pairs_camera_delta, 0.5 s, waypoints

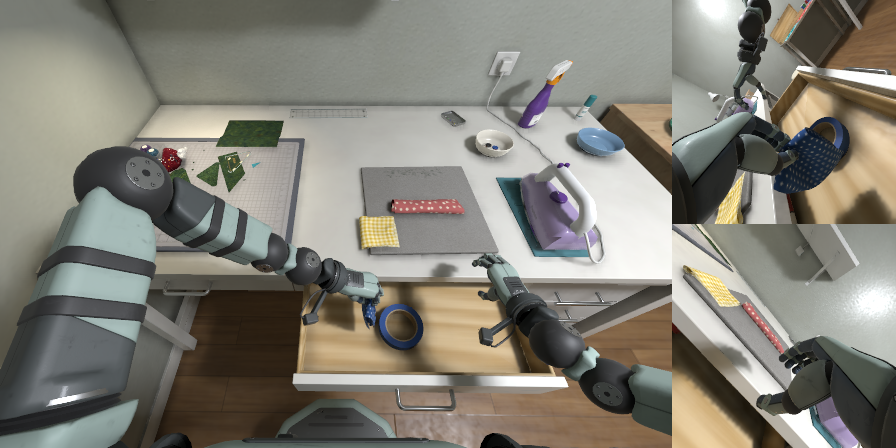R 324 123 629, -2 17 98, -5 -98 17, 52, tips 13 7 105, 18 72 106, 3 72 105, -11 72 102. L 73 175 635, 23 56 79, -97 13 19, 0, tips 14 -36 103, 18 -48 105, 4 -46 105, -11 -42 102. Base. Head 0 52. Camera 753, 0 -61 -79

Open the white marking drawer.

R: position x=-21 y=-70 z=+24 rotation rx=-11.1 ry=+1.5 rz=+1.5 grip=+3 thumb thumb_x=+0 thumb_y=-1 thumb_z=+0 index index_x=+0 index_y=+2 index_z=+0 middle middle_x=+0 middle_y=+2 middle_z=+0 ring ring_x=+0 ring_y=+1 ring_z=+0 | L: position x=+5 y=+5 z=+12 rotation rx=-0.1 ry=-0.6 rz=+0.4 grip=+1 thumb thumb_x=+1 thumb_y=-7 thumb_z=-3 index index_x=-1 index_y=+6 index_z=-2 middle middle_x=+0 middle_y=+2 middle_z=-1 ring ring_x=+0 ring_y=+0 ring_z=+0 | base forward=+0 left=+0 turn_left=+0.0 | head pan=-0.4 tilt=+0.0
